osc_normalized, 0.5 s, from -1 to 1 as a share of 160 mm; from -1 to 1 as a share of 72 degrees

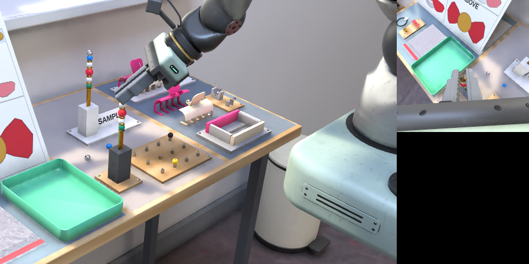R 429 270 183, 46 55 -70, 77 -64 0, 10. Camera -262 952 647, 53 -70 -48, -75 -65 11

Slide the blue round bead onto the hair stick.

[-0.037, -0.050, -0.008, 0.000, 0.000, 0.000, 0.61]
